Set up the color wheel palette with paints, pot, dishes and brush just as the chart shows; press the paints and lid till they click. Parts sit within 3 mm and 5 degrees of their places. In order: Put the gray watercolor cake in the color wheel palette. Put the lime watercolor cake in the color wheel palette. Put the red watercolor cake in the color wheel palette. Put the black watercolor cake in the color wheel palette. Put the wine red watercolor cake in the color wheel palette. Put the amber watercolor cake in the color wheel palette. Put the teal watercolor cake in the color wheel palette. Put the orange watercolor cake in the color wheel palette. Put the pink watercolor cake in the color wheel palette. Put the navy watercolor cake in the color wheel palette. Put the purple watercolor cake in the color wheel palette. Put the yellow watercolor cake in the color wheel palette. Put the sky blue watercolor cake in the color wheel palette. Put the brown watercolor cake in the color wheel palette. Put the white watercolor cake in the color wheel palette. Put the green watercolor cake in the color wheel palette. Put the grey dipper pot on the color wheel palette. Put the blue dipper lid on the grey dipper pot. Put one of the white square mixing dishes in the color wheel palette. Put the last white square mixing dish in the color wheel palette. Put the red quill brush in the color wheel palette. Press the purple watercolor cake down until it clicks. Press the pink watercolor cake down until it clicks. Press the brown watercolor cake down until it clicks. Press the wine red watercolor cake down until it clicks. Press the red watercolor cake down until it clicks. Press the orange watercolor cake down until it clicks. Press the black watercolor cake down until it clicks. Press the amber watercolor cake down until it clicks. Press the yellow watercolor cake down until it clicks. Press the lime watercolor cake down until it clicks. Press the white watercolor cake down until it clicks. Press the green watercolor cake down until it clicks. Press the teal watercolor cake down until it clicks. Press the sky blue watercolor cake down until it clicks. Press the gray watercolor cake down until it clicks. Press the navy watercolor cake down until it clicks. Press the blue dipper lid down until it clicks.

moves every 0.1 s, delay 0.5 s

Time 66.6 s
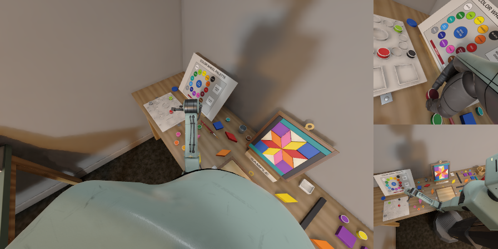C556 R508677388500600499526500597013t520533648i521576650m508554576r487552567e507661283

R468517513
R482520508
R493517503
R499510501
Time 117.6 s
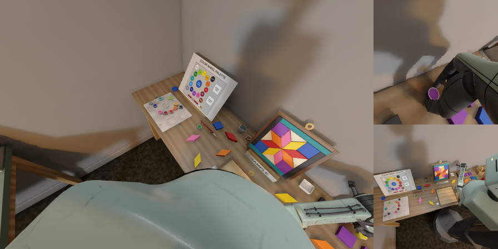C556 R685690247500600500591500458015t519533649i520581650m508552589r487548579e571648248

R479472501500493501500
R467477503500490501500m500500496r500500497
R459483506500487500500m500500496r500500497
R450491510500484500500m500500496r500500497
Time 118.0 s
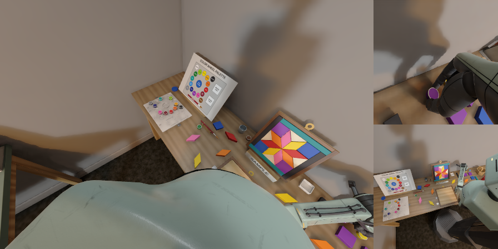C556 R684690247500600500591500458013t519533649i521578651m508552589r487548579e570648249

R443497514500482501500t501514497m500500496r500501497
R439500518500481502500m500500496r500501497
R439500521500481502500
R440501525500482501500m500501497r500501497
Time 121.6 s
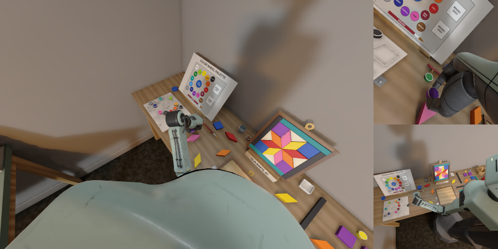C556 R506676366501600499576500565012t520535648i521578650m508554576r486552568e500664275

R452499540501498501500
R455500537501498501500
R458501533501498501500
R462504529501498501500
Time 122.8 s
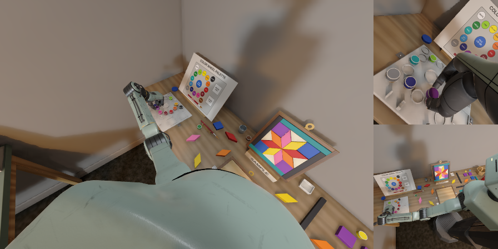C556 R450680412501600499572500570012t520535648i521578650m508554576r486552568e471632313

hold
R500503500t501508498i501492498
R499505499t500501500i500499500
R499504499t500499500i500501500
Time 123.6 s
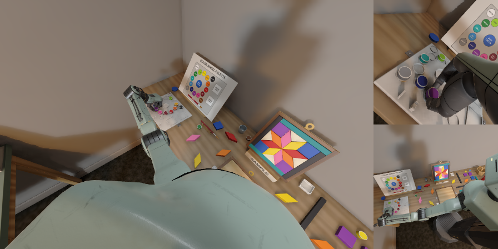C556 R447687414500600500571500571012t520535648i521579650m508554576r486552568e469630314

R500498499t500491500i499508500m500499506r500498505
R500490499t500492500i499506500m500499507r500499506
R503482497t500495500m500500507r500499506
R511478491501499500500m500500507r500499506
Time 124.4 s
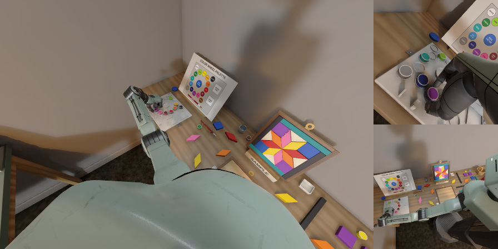C556 R447685414500600500571500571026t519525649i519588650m508553582r486551573e470631313

R538497470500499500500m500500502
R544499467m500500501
R550501465500500501500
R556501463
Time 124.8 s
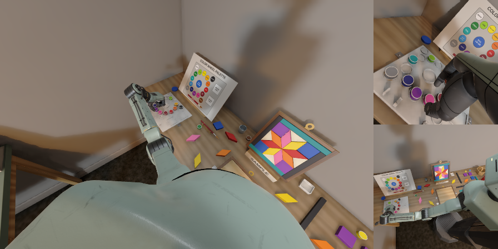C556 R455677406499600501569500572027t519524649i519588650m508553586r487548579e477643305

R561501461500501500500
R563501461500503501500
R564501462500504501500
R564501462500504500500
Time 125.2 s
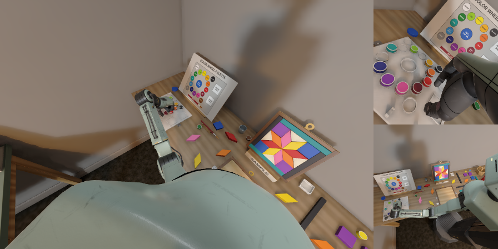C556 R473676392498600502568500573027t519524649i519588650m508553589r487548580e489655292

R563501462501505500500
R562501461501506501500
R560501459501506501500
R557500457501506500500
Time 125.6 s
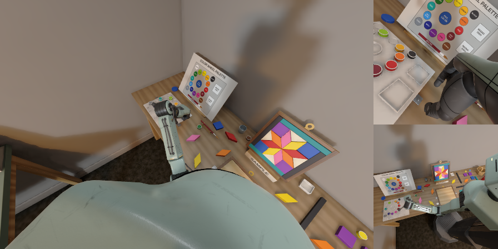C556 R496676378496600504570500572027t519524649i519588650m508552589r487548580e499663279

R553500456501506500500
R547501457501506500500
R542501457500506500500
R537500459500505500500
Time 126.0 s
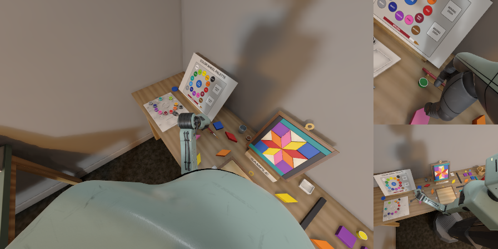C556 R523676361494600506575500567027t519524649i519588650m508552589r487548580e508668262

R533500460501504500500
R531501460501504500500
R529501461500504500500
R526500463500504500500
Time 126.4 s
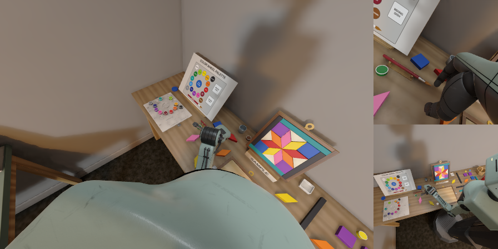C556 R548676339493599509581500559027t519524649i519588650m508552589r487548580e508669244

R525501464500504499500
R524501464500503499500
R523500464500503500500
R522500464500503500500
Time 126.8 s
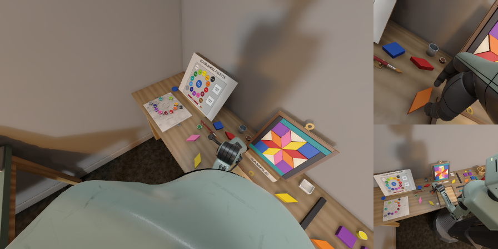C556 R562676321492599511584500554027t519524649i519588650m508552589r487548580e503669237

R522500465500503500500
R523500465500504500500
R523500464500504500500
R523500464500503500500
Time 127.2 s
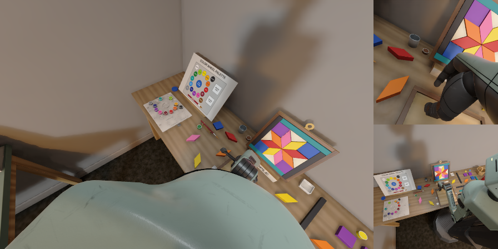C556 R572676307493599513586500551027t519524649i519588650m508552589r487548580e498668235

R524501462500504500500
R526501460500505500500
R528500459500505501500
R533500454500506501500
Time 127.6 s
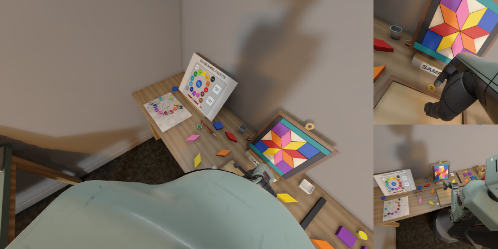C556 R582676291492599514589500546027t519524649i519588650m508552589r487548580e495668238

R539500448501507500500
R544500447501509500500
R549500447500511501500
R553500451500513501500
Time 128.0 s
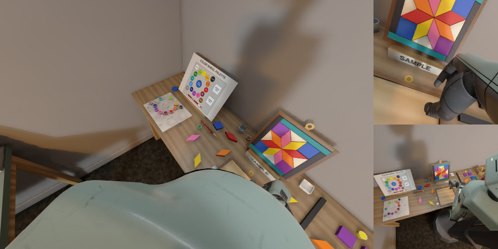C556 R592676274493598516591499541027t519524649i519588650m508552589r487548580e500669243

R556500455500515500500
R559500462500517499500
R562500469500518499500
R565499478500520499500
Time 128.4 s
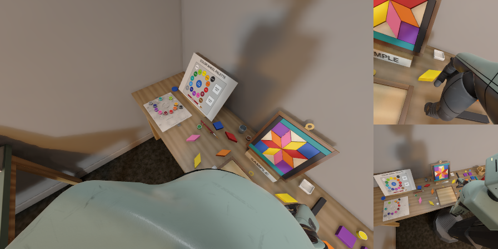C556 R611676249494598520596500529027t519524649i519588650m508552589r487548580e521669240

R566499486500522499500
R566500494500523498500
R565500502500523498500
R562501509500522498500
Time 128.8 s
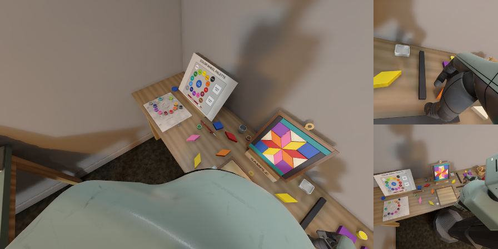C556 R633677232497597523599501510027t519524649i519588650m508552589r487548580e535665235

R558503514500522498500
R549508515499519498500
R538513515499515497500
R523515512499509497500
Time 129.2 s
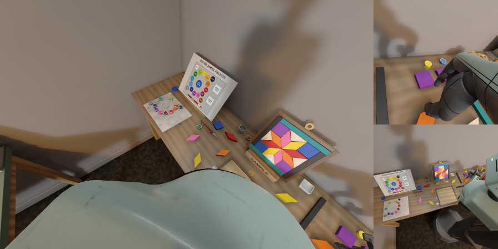C556 R665677224504597524597502475027t519524649i519588650m508553589r487548580e558655232

R510515507499504498500
R503510504
hold
R500501502
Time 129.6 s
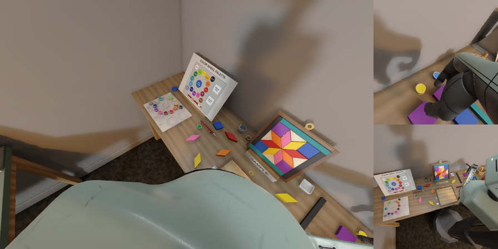C556 R689679228512597523585502448027t519524649i519588650m508553589r487548580e572646237

hold
R500500501
hold
hold
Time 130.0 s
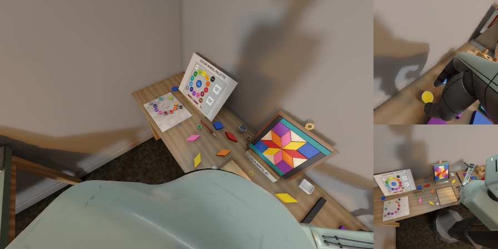C556 R693685230514597521582501443027t519524649i519588650m508553589r487548580e573646238

hold
hold
R501508502t500502500i500496500
R501516504t500505500i501494500
R501515504i501494500
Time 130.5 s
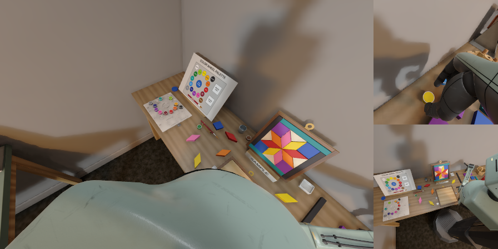C556 R693685230515597521582500443027t519524649i519588650m508553589r487548580e573646238

R501509502t500504500i501494500
Rt500504500i500494500
R500501500i500494500
Rt500504500i501494500
Rt499500500i500498500
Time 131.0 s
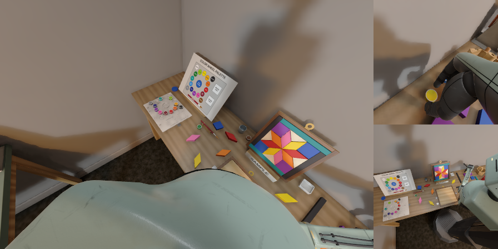C556 R694689231515597521582500443022t520527649i520584650m508553589r487548580e573646239

Rt500506499i501494498m500500499r500500499
Rt501511497i502488496m500500496r500500496
R499499500t501516496i502485495
R499492500m500500496r500500496
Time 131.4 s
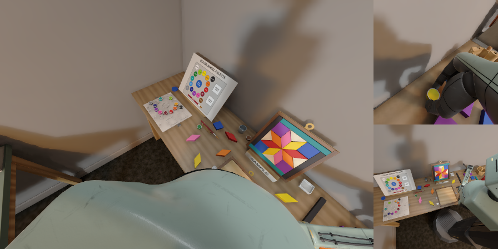C556 R694691232515597521582500443016t520531649i520578651m508553589r487548580e573646239

R498483500t501516496i502486496m500500496r500500497
R490475499500497500500t502513497i502488497m500500496r500500497
R479473497500494500500t501508498i501493498m500500496r500501497
R466477494500489500500t501507499m500500496r500501497
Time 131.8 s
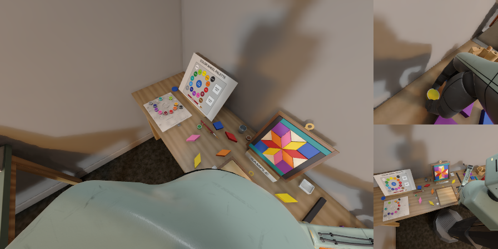C556 R694690232515597521582500443013t520532648i521575650m508553586r487548577e573646239

R454483493500485501500t501510498i501490497r500501497
R443491494501481501500t502512498i502489497m500500497r500501497
R436498494501478501500t502514497i502488497m500501497r500501497
R434500497501477501500t502515496i502486496r500501498
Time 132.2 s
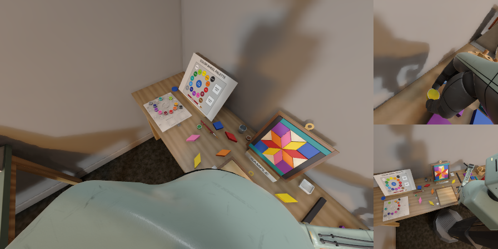C556 R689681231514597522584499446013t519532648i521576650m508553582r487549573e570648238

R435500501501476501500i502485495r500502498
R436501508500476501500m500500499
R438501514500476502500
R439500524501476502500
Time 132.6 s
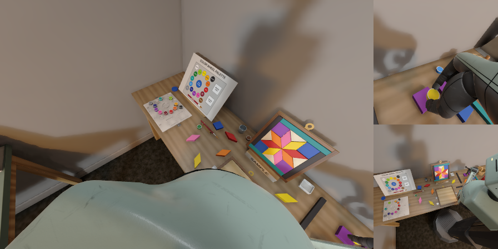C556 R665676229508597524596499471013t520532649i521576650m509553578r487550569e553658234

R441500533501478502500
R445501543501480502500
R449501551501483501500
R453500556501486501500
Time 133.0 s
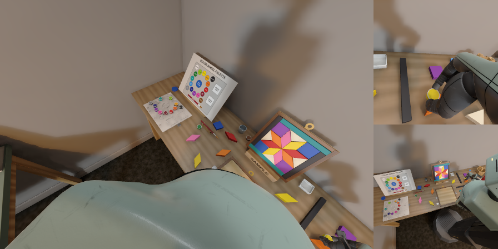C556 R637676232500597525600499506014t520532648i521575650m509554576r486552567e536665234

R456500559501489502500
R460500556501492502500
R464500552501494501500
R468500548501495500500
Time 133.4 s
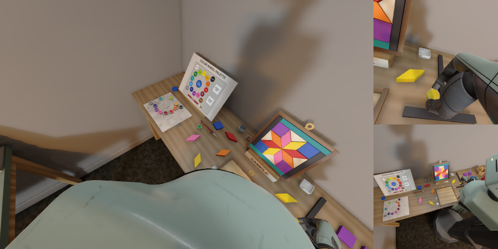C556 R615676247493597524595499531014t520532648i521575650m509554576r486552567e524668239

R471500544
R473500541502497501500
R474500540
R475500539501498500500
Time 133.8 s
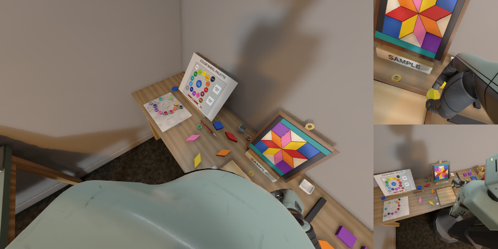C556 R597676271489597522589500545014t520532648i521575650m509554576r486552567e508669243

R475500537
R475500537501499500500
R475500536
R476500536502499501500
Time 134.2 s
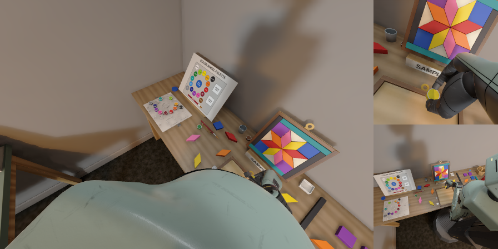C556 R584676291487597522587500549014t520532648i521575650m509554576r486552567e499669241

R475500536
R475500537501499500500
R474499537
R473500537501499500500
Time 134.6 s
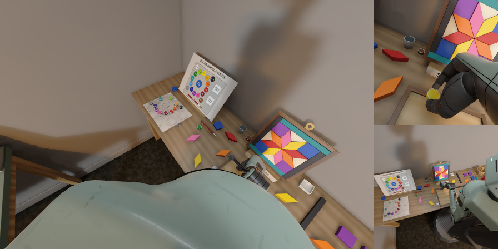C556 R572676309487597521586500551014t520532648i521575650m509554576r486552567e497668235

R472500539
R470500541501499501500
R469499543
R466500547500499501500
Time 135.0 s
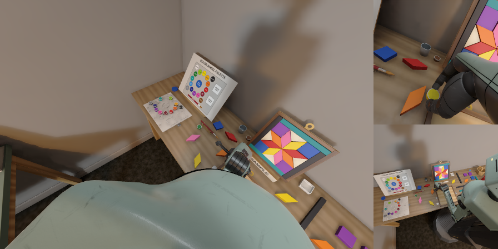C556 R562676323487597522586500551014t520532648i521575650m509554576r486552567e500669235

R461500553
R458500556
R457499558501499500500
R456499559
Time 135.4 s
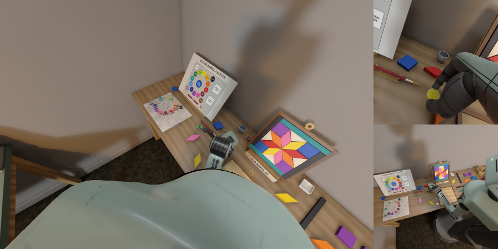C556 R548676343487597522585500552014t520532648i521575650m509554576r486552567e508669243

R456499558
R456499558500498501500t503516496i502486496
R456500558
R458500557
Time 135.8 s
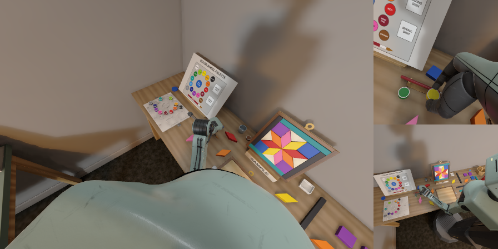C556 R532677364487597521585500553014t520532648i521575650m509554576r486552567e510668257

R460499554501499500500
R464499551
R468500547502499501500
R470500544502498501500
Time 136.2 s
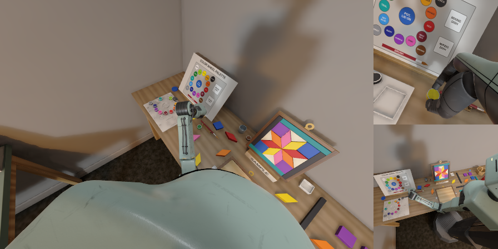C556 R513676390486597521584500554014t520532648i521575650m509554576r486552567e505663280

R473502540
R477506535501499500500
R481511530
R486516523501499501500
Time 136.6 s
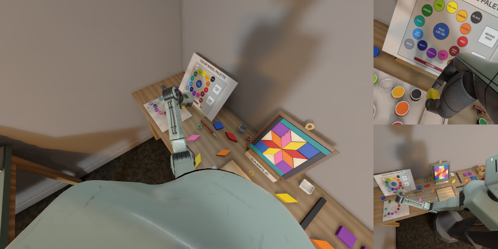C556 R494677417486597521583500555013t521532648i521576650m509554576r486552567e495648304

R492520515t501515496
R498517507
R502510502
R503505500
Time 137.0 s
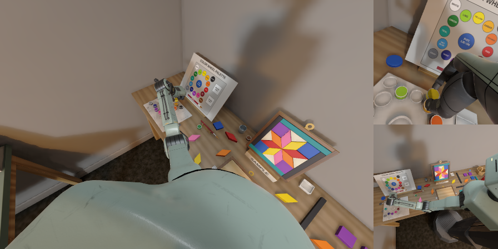C556 R484679431486597521582500557013t521532648i521576650m509554576r486552567e490639314

hold
hold
hold
hold
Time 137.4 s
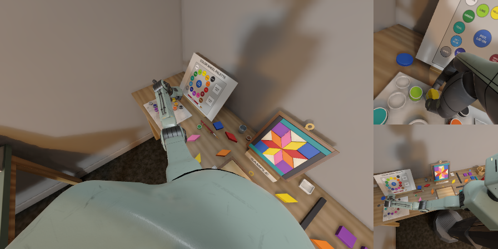C556 R479686436485597521582500557013t521532648i521576650m509554576r486552567e487631320

hold
hold
R501500500
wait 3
R500503499t500508498i501492498
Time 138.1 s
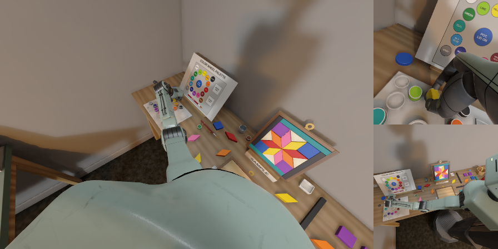C556 R480686437485597521582500557013t521532648i521576650m509554576r486552567e488632320

R499505499t500501500i500499500
Rt500499500i500501500
R500501500
Rt500499500i500500499
Rt500499500i500501500
Rt500495500i499504500
R500496500t500492500i499511500m500499506r500498505
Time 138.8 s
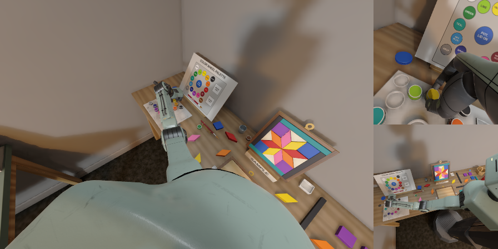C556 R480688436485596521582500557015t521532648i521577650m509554576r486552567e488632320

R500488499t499494500i499509500m500499507r500496508
R503482496m499500507r500497509
R510479487t499501500i500501500m499500507r500499507
R517480477m499500507r500500505
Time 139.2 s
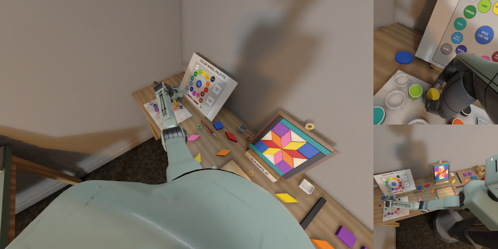C556 R480688436485597521582500557017t521530648i521578650m509554576r486552567e488632320

R523486469499501499500t500501500m500500503
R526493465m500500503
R528497462499501500500
R532499457499501500500
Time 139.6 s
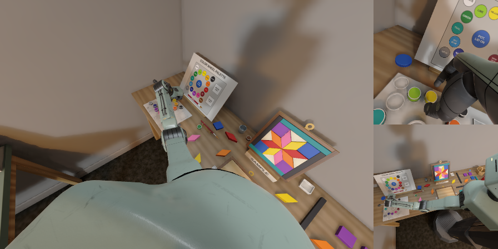C556 R481682435485596522582500557028t520524648i519588650m508553583r487548576e489635317

R535500453498501499500
R539500449
R542501445498502500500
R544501442
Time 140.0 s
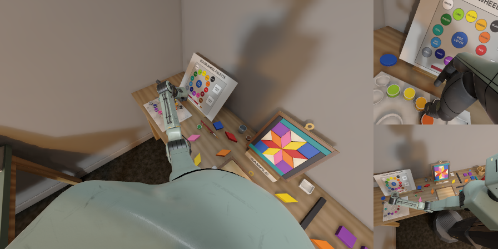C556 R490677423486597522583499556027t520525648i520588650m508553588r487548579e493644309

R544501440498502499500
R545501439
R545501439498502499500
R545501439
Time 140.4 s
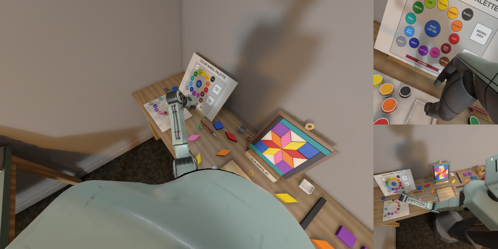C556 R507676400487597521584500555027t520525648i520588650m508552589r487548579e503659287

R544501440498501499500
R543501443498502499500
R540501445
R537501449498501499500
